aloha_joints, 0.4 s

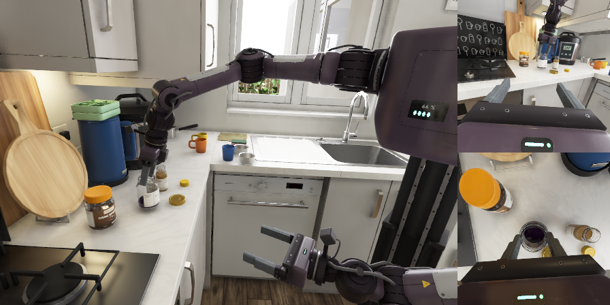R joints 95 71 -118 59 -58 3 -53, 498 -655 117, 19 -20 -96, -71 -70 0, 54. L joints 51 7 -121 70 43 7 -116, 423 -235 85, 32 -95 0, -95 -32 0, 98. Torso joints 889. Camera 801 42 477, -65 -68 -34, -73 68 4
[0.896, 0.115, -2.119, 1.226, 0.751, 0.116, -2.018, 0.89, 1.665, 1.247, -2.066, 1.038, -1.006, 0.060, -0.920, 0.49, 0.889]

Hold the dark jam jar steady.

[0.896, 0.114, -2.118, 1.224, 0.750, 0.117, -2.017, 0.89, 1.705, 1.368, -2.000, 1.441, -1.084, -0.133, -0.788, 0.40, 0.889]
